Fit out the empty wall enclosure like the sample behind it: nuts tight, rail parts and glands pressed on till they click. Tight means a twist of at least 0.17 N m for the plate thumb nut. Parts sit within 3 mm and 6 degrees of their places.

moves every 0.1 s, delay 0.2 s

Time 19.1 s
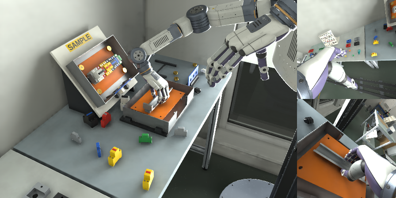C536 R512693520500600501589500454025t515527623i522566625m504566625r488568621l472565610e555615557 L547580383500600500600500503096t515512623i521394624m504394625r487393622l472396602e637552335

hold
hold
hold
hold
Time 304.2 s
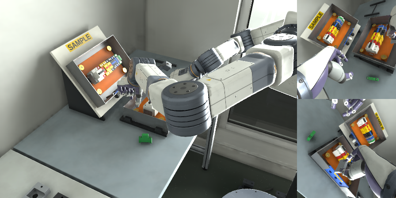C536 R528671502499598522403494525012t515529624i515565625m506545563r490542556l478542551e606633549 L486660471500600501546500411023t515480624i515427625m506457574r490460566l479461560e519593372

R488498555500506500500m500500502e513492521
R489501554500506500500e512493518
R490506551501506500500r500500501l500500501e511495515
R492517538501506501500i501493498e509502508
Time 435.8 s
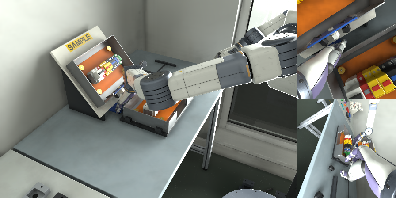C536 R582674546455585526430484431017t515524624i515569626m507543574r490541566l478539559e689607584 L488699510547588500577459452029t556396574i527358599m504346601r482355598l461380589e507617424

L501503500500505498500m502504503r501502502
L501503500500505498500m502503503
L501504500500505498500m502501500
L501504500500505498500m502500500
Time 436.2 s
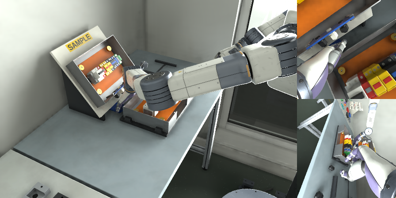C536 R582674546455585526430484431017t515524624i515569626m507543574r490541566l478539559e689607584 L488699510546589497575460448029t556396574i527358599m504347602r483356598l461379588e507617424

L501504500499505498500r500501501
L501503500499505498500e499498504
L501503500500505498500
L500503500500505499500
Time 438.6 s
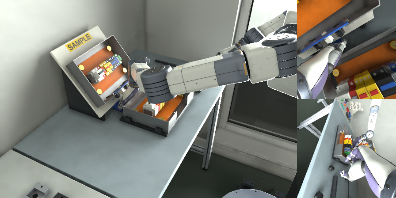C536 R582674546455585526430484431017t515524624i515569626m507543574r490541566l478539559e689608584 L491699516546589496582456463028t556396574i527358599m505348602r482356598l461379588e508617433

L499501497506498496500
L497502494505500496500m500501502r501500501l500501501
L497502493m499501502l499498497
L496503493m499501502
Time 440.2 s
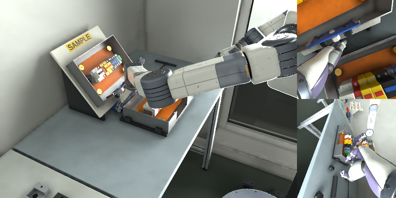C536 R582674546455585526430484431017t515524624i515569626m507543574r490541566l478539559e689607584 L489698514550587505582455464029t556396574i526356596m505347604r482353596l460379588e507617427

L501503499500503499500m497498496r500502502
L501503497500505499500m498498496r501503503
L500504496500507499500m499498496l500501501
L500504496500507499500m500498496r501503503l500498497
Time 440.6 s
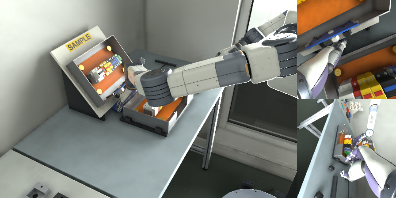C536 R582674546455585526430484431017t515524624i515569626m507543574r490541566l478539559e689607584 L489699514549587503581456462029t556396574i526357597m502347603r480355596l460379588e507617427

L500504496500507500500m501498495
L500504496500508500500m501497494r502503503
L500504496500508499500m502496492r502503503
L500504497501508499500m502499495
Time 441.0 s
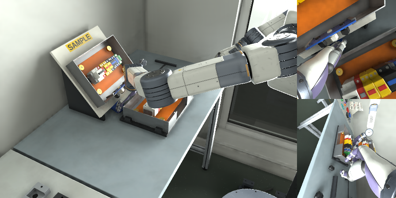C536 R582674546455585526430484431017t515524624i515569626m507543574r490541566l478539559e689607584 L489699512547588499578458454030t556396574i526357597m502346601r481356597l461380589e507617426

L499504497501507499500m502499497r502503503
L499503498501507499500m503499498r502502503
L498503498501507499500m503498498
L498503499501507499500m503498499
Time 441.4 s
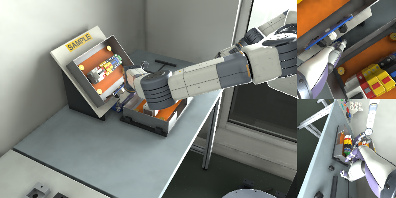C536 R582674546455585526430484431017t515524624i515569626m507543574r490541566l478539559e689607584 L489700510546589496575459447029t556396574i526357597m502347599r482355597l461379588e507617425

L498503498500507499500m502498499r501503504
L498503498500508499500m501498500
L498503497501508499500r500502503
L499504497501507499500m500501502
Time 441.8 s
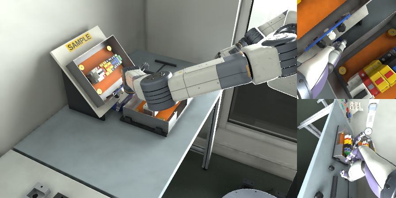C536 R582674546455585526430484431017t515524624i515569626m507543574r490541566l478539559e689607584 L488700509544590493570461440030t556396574i526357597m505345598r483355597l461379588e507618424

L499504497500507499500m499502503
L499504497500506499500m499502503
L499504498500504499500m499501502r500502502
Lm499502503
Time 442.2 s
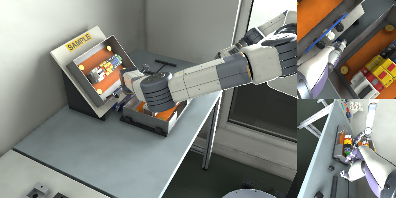C536 R582674546455585526430484431017t515524624i515569626m507543574r490541566l478539559e689607584 L487700508542590491564463433030t556396574i526357597m505345599r483356598l461379588e507618423

L501503500
Lr500501500
L501503500498501498500
L503501503495499499500
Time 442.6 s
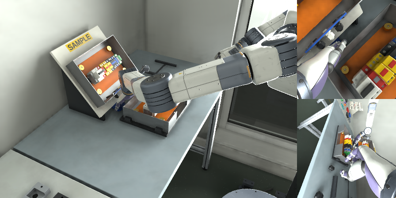C536 R582674546455585526430484431017t515524624i515569626m507543574r490541566l478539559e689607584 L487701507541591491563464432030t556396574i526357597m504345601r483356599l461379588e507618422

L505500506492496501500r499500501l500501501
L506499508491495502500l499498497
L506499508491494502500r500501501
L506499508493493501500m501503503r500501500
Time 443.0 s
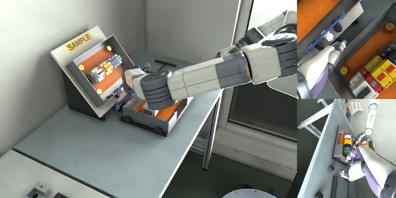C536 R582674546455585526430484431017t515524624i515569626m507543574r490541566l478539559e689607584 L488700509540591485568460438030t556396574i526357597m504345600r482356598l461380589e507617426

L505500508496492500500r500499499e500496513
L504500508498492499500m501504503
L504500508499492499500m501503503
L505500508499492499500m501504504
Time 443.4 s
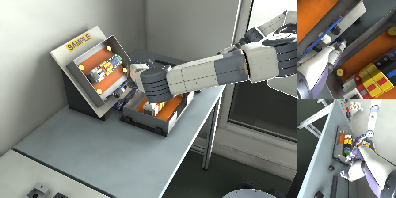C536 R582674546455585526430484431017t515524624i515569626m507543574r490541566l478539559e689607584 L490700513540590484575458449029t556396574i526357597m504347602r482355597l460379588e507616432

L504500509499492499500
L504500509499491499500m501504505
L504500510499491498500l500498497
L503500510499491498500
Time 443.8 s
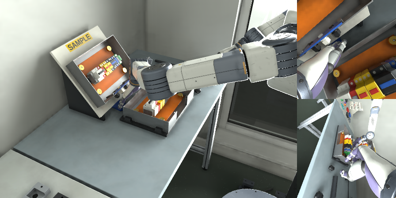C536 R582674546455585526430484431017t515524624i515569626m507543574r490541566l478539559e689607584 L491699516542590488580457458029t556396574i526357597m504348603r482355598l460379588e508616434

L503500509499492498500m502502502
L502501505502495497500
L500501501505499496500m503501501
L499502497506500495500
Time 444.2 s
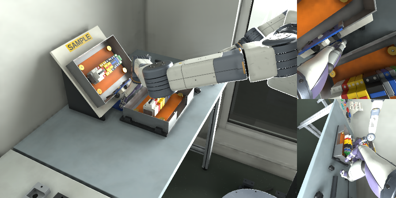C536 R582674546455585526430484431017t515524624i515569626m507543574r490541566l478539559e689607584 L493699520545589494584455469029t556396574i526357597m503348603r482355598l461380588e509617438

L499503497506501495500
L500503498m503501502r500500499
Lm503501502r500500499
Lm503501501r500501500
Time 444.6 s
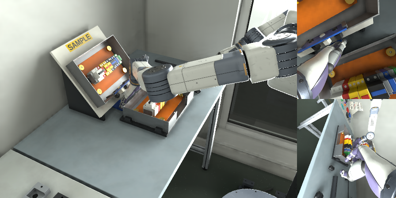C536 R582674546455585526430484431017t515524624i515569626m507543574r490541566l478539559e689607584 L492699519548588501583455466029t556396574i526357597m504347603r482355597l461380588e508618434

Lr500501501
L500503500m503500500r500500501
L500502500499502499500m503501501r500499500
L500501499498503501500m503501501r500501501
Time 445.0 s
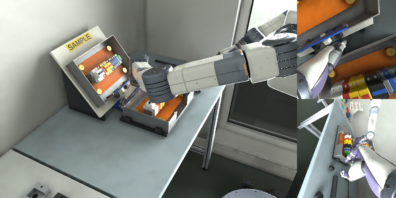C536 R582674546455585526430484431017t515524624i515569626m507543574r490541566l478539559e689607584 L493699519548588501583455466029t556396574i526357597m504347602r483355597l461380588e508618433

L499500499498503502500
L499500499498503502500m502500500
L499501498500504503500r500499500
L499502497502504503500m499499499
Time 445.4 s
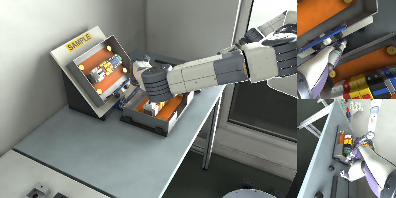C536 R582674546455585526430484431017t515524624i515569626m507543574r490541566l478539559e689607584 L492699519545589498583457465029t556396574i526357597m506348603r483356598l461380588e508617434

L498504496502504504500m498499499
L497504497502503504500r500499499
L498503498502502503500r500499498
L499501500501501501500m499500500
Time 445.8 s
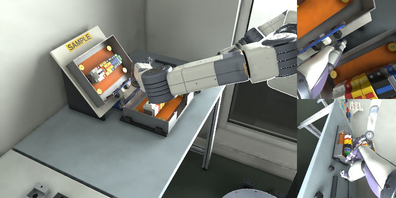C536 R582674546455585526430484431017t515524624i515569626m507543574r490541566l478539559e689607584 L492700517540591497583462459029t556396574i526357597m505347602r483355597l461379588e508618432

hold
L500500500r500499498
hold
hold
Lr500497497
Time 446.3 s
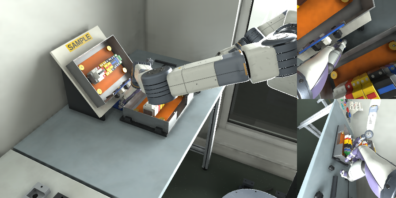C536 R582674546455585526430484431017t515524624i515569626m507543574r490541566l478539559e689607584 L491700517539592498583464458029t556396574i526357597m504347602r483357600l461379588e508618431

hold
hold
Lr500501500
Lr500501502
Lr500503503
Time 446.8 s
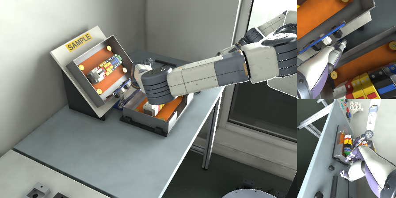C536 R582674546455585526430484431017t515524624i515569626m507543574r490541566l478539559e689607584 L491701517539592498583464458029t556396574i526357597m504347602r483355597l461379588e508618431

Lr500504504
Lr500503503
Lr500502502
Lr500503503
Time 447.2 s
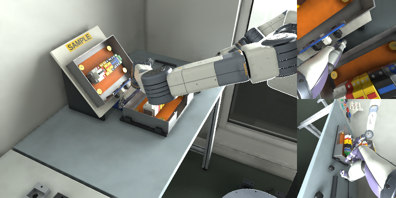C536 R582674546455585526430484431017t515524624i515569626m507543574r490541566l478539559e689607584 L491700517539592498583464458029t556396574i526357597m504347602r483360602l461379588e508618431

Lr500504503
hold
Lr500503502
L500502501499499499500r500501501
L501503502498499499500r501502502
L501504502498499498500r500502503
L501505501498499497500r501502503
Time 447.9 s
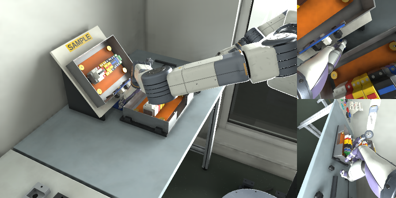C536 R582674546455585526430484431017t515524624i515569626m507543574r490541566l478539559e689607584 L491700517539592497583464459029t556396574i526357597m504347602r483362604l461379588e508618431

Lr501502502
L500506500r501501501
Lr500500499
Lr500499499
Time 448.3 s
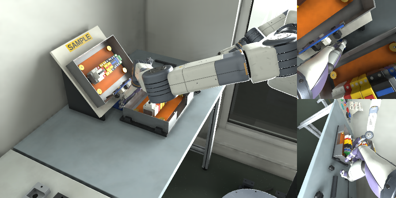C536 R582674546455585526430484431017t515524624i515569626m507543574r490541566l478539559e689607584 L491700518539592496584463461029t556396574i526357597m504346602r483361604l461379588e508618433

Lr499499499
hold
L501504499499501497500m500502503r500501500
L501503498498503497500e499497503
L501503497498505496500m500503503
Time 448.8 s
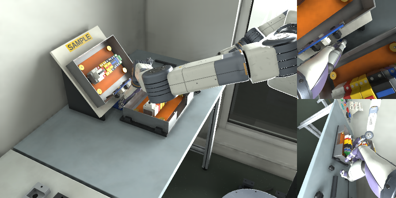C536 R582674546455585526430484431017t515524624i515569626m507543574r490541566l478539559e689607584 L491701518539592496584463460030t556396574i526357597m504345600r484359602l461379587e508618433

L500502497499506496500
L501502496499506496500
L501502496499506495500m502503504r500500499
L501502497498506496500m502504505
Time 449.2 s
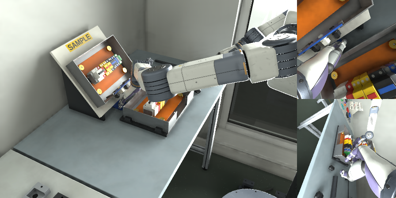C536 R582674546455585526430484431017t515524624i515569626m507543574r490541566l478539559e689608584 L491700517540592493581462456030t556396574i526357597m503344599r483359601l461379587e508617433

L501502497498506496500
L502502497499506496500m501503504r500499499
L502502497499506496500
L501502497498506496500m501502502
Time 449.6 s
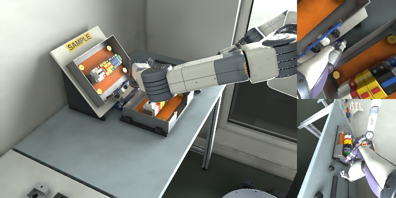C536 R582674546455585526430484431017t515524624i515569626m507543574r490541566l478539559e689608584 L491700515541590489576459450031t556396574i526357597m503344599r483359600l461379587e508617432

L501501497498506496500
L501502497499506497500r500501500
L501502498499506497500m502502503
L501501497498506496500
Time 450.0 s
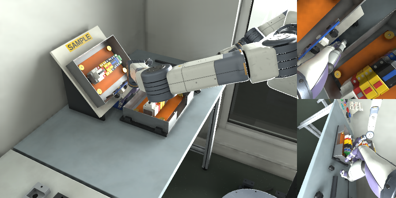C536 R582674546455585526430484431017t515524624i515569626m507543574r490541566l478539559e689608584 L491700514542589485572457446030t556396574i526357597m503344599r483358598l461378587e508617433

L502501498498506496500m503502503
L501501498499506497500
L501501498499506497500m502503504r500499499
L501501498499505497500
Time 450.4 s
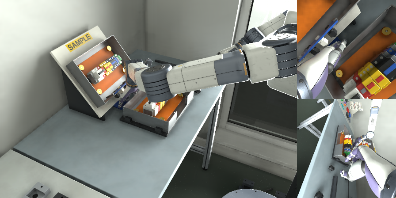C536 R582674546455585526430484431017t515524624i515569626m507543574r490541566l478539559e689608584 L491699513543588480567455441031t556396574i526357597m502343598r483358598l461378587e508617433

L502502499
hold
hold
L501501502499497500500r500500499
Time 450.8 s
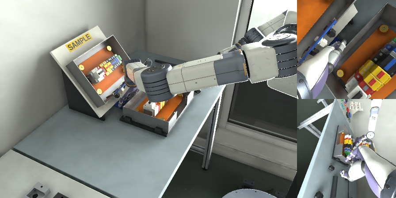C536 R582674546455585526430484431017t515524624i515569626m507543574r490541566l478539559e689608584 L490699512543588478563454437031t556396574i526357597m502343598r483357597l461378587e508617433

L501501504500493503500
L502501505501492503500m502503503
L502501505501492502500
L502502506501491502500
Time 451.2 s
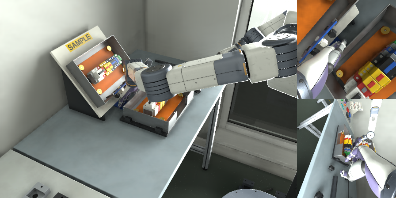C536 R582674546455585526430484431017t515524624i515569626m507543574r490541566l478539559e689608584 L491699513542589480567455441030t556396574i526357597m503345600r483357596l461378587e507616433

L503502506501491502500
L503502506501491502500e500498503
L502501506501491502500
L502501506499491502500
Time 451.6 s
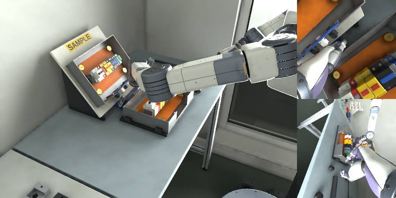C536 R582674546455585526430484431017t515524624i515569626m507543574r490541566l478539559e689608584 L492700516541590487575459449029t556396574i526357597m505347602r483357596l461378587e508617433

L502501507497491502500
L501500508497491502500
L501500508497491502500
L501500508497492502500
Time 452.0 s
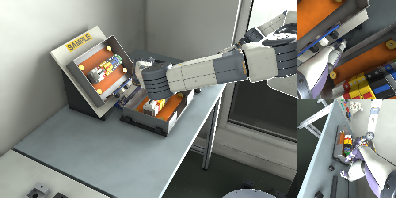C536 R582674546455585526430484431017t515524624i515569626m507543574r490541566l478539559e689607584 L493700519539592492584461462029t556396574i526357597m505347602r483357596l461378587e508617437

L501500507497492501500
L501497507497492500500
L500494507497492499500
L500495505
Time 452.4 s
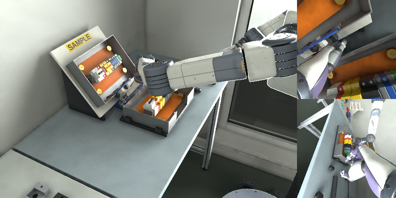C536 R582674546455585526430484431017t515524624i515569626m507543574r490541566l478539559e689607584 L493700522538592492588461473029t556396574i526357597m505347602r483357596l461378587e509617441

L500497502499499500500
hold
Li501498498
Lt502501499i500500501
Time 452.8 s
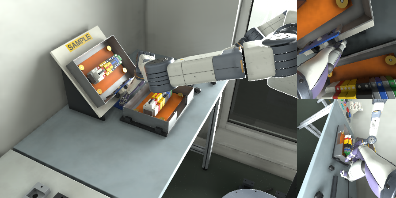C536 R582674546455585526430484431017t515524624i515569626m507543574r490541566l478539559e689607584 L493699524540591492589459480028t556396574i526358599m505347602r483357596l461378587e510617444

Li499502503
Li498502503
Lt502502499i498505505
Lt503502499i499506506
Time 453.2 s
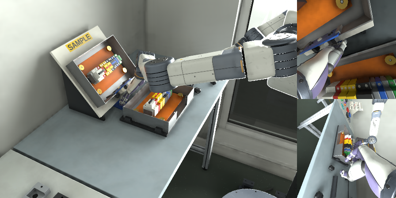C536 R582674546455585526430484431017t515524624i515569626m507543574r490541566l478539559e689607584 L493698524540591492589459480028t557397574i525359600m504347603r483357596l461378587e510616444

Lt505503499i500506506
Lt508504499i500506505
Lt509505499i499506505
Lt510506499i499505504
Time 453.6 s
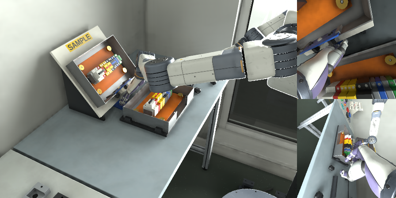C536 R582674546455585526430484431017t515524624i515569626m507543574r490541566l478539559e689607584 L493698524540591492589459480027t562400572i524368609m504347603r483357596l460378587e510616444

Lt511506499i499505504
Lt512507498i500507504
Lt511507498i500507504
Lt510507498
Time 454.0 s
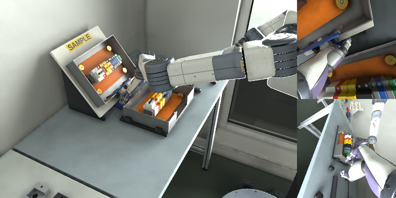C536 R582674546455585526430484431017t515524624i515569626m507543574r490541566l478539559e689607584 L493698524540591492589460480030t574406571i523375614m504347603r483357596l460378587e510616444

L500500500500499500500t508507498i500503502
L500501502501498500500i500503502
L500501503501497500500t503502496i500502501
L500501503501496500500t502498492i500499500
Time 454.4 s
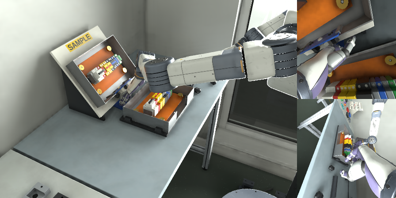C536 R582674546455585526430484431017t515524624i515569626m507543574r490541566l478539559e689607584 L493698524540591493589459481036t586415568i523381618m504347602r483357596l460378587e510616444

L500501503502496500500t502497491i500499500
L500501503502496500500t501498492i500499500
L501501503502495500500t501499495i500499500
L501501504501495500500t501501498
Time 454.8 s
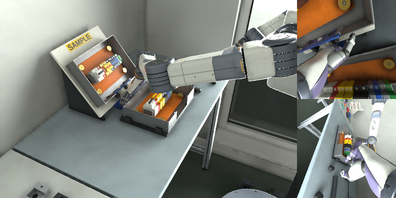C536 R582674546455585526430484431017t515524624i515569626m507543574r490541566l478539559e689607584 L493699525540592497590460485035t589414560i523381618m504347602r483357596l460378587e510617445

L501501504501496500500t502502499
L500501503501496500500t502502499
L500501502502496500500t503503499
L500502502501497500500t504504499
